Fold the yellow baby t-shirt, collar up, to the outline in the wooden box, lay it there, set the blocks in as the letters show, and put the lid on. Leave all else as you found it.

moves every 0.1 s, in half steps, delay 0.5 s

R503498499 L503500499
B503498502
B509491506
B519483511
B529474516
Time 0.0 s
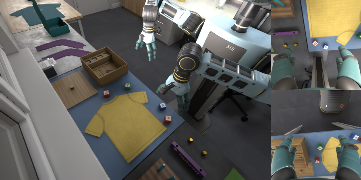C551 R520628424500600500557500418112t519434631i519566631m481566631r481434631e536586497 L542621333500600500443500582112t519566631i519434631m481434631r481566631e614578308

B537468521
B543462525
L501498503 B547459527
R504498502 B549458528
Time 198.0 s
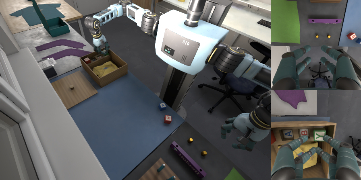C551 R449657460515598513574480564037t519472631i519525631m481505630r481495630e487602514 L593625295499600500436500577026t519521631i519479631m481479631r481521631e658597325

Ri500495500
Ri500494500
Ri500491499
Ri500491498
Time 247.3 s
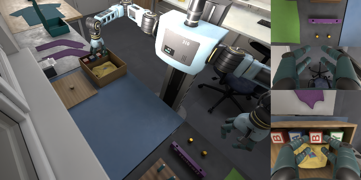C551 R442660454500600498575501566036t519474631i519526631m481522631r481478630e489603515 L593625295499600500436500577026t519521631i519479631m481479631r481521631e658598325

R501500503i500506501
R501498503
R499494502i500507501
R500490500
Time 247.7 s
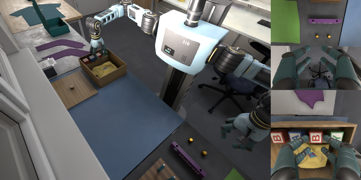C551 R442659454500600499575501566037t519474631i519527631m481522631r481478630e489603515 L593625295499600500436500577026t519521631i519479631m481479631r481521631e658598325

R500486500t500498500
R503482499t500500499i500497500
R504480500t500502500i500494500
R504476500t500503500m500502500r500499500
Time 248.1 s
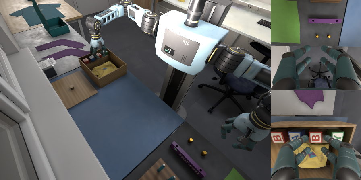C551 R442659455500600499575501566042t519472632i519530632m481522631r481478630e490603515 L593625295499600500436500577026t519521631i519479631m481479631r481521631e658598325

R504476498t500503500i500495499m500503500r500498500
R505474496
R504476493m500502500r500498500
R504476493
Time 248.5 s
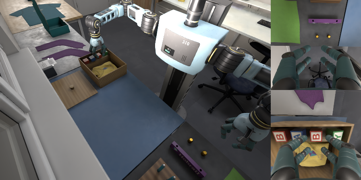C551 R442657454500600498575501566045t519471631i519532632m481522631r481478630e489603515 L593625295499600500436500577026t519521631i519479631m481479631r481521631e658598325

R504480493
hold
hold
hold
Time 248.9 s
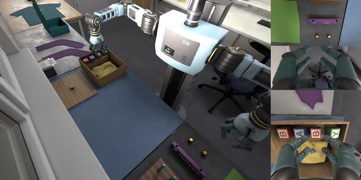C551 R442652454500600498575501566036t519474631i519526631m481525631r481476630e489602515 L593625295499600500436500577026t519521631i519479631m481479631r481521631e658598325

hold
R504500505t500489499i500512500m500513500r500487500
R506500506t500477499i500524500m500524500r500476500
R508500510499500502500t500472499i500529500m500529500r500471500
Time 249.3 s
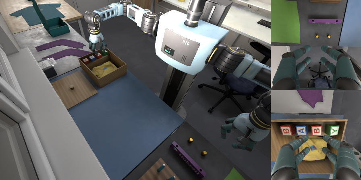C551 R443650453500600498575501566036t519474631i519526631m481525631r481475631e488602514 L593625295499600500436500577026t519521631i519479631m481479631r481521631e658598325

R511500512t500480500
R515500514498500503500r500488500e521508511
R517500515e523512512
R515502517498500503500
R517502518498500503500
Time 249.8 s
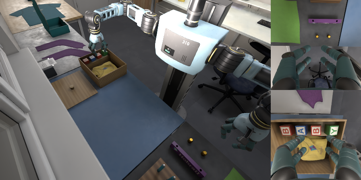C551 R443650453500600498575501566065t519459631i519540632m481539631r481461631e489602514 L593625295499600500436500577026t519521631i519479631m481479631r481521631e658598325

R519504519498500503500
R520504522498500503500
R521504523498500503500
R521504523498500503500
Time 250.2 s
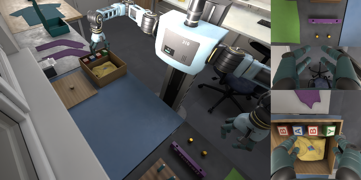C551 R445650456498600497575503566096t519444631i519556631m481555631r481444631e493604517 L593625295499600500436500577026t519521631i519479631m481479631r481521631e658598325

R521506523
R521506523
R520508522
R520508522
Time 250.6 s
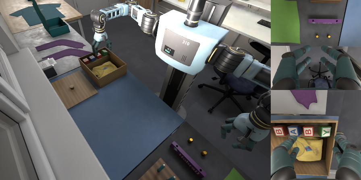C551 R448651459496600496575505566096t519444631i519556631m481556631r481444631e499605519 L593625295499600500436500577026t519521631i519479631m481479631r481521631e658598325

R519508519e529510506
R519508519
R517508518
R515508517
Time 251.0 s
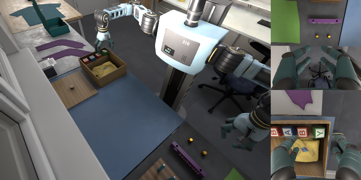C551 R451652462495600495575507566096t519444631i519556631m481556631r481444631e504605521 L593625295499600500436500577026t519521631i519479631m481479631r481521631e658598325

R514508516
R512508515
R511508512
R510506511
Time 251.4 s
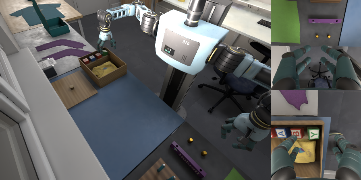C551 R455654466495600495575507566096t519444631i519556631m481556631r481444631e510606523 L593625295499600500436500577026t519521631i519479631m481479631r481521631e658597325

hold
hold
hold
hold
